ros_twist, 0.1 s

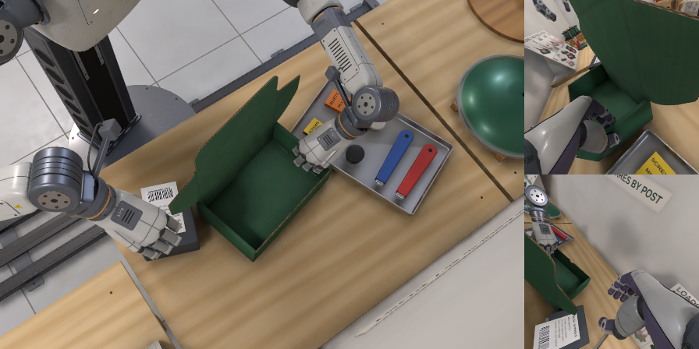R 438 -285 283, -2 17 -98, 99 12 0, 44, tips 15 18 124, 21 77 125, 4 76 125, -12 77 122, -28 79 109. L 544 66 71, -20 6 -98, 28 96 0, 7, tips 15 -35 125, 22 -58 126, 4 -56 126, -13 -52 122, -28 -52 109. Base. Camera 701 -422 1238, -16 31 -94, 82 57 5

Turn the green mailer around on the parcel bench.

right_twist: {linear: {x: -0.043, y: 0.093, z: -0.017}, angular: {x: -0.01, y: 0.00, z: -0.12}}
right_gripper: {position: 0.044}
right_thumb: {thumb_x: 0.000, thumb_y: 0.000, thumb_z: 0.000}
right_index: {index_x: 0.000, index_y: 0.000, index_z: 0.000}
right_middle: {middle_x: 0.000, middle_y: 0.000, middle_z: 0.000}
right_ring: {ring_x: 0.000, ring_y: 0.000, ring_z: 0.000}
right_little: {little_x: 0.000, little_y: 0.000, little_z: 0.000}
left_twist: {linear: {x: 0.011, y: 0.017, z: 0.158}, angular: {x: 0.01, y: 0.00, z: 0.10}}
left_gripper: {position: 0.014}
left_thumb: {thumb_x: 0.001, thumb_y: 0.019, thumb_z: 0.001}
left_index: {index_x: -0.003, index_y: -0.026, index_z: 0.001}
left_middle: {middle_x: 0.000, middle_y: -0.024, middle_z: 0.001}
left_ring: {ring_x: -0.001, ring_y: -0.023, ring_z: 0.001}
left_little: {little_x: 0.000, little_y: -0.021, little_z: 0.000}
cmd_vel: {linear: {x: 0.000, y: 0.000}, angular: {z: 0.00}}
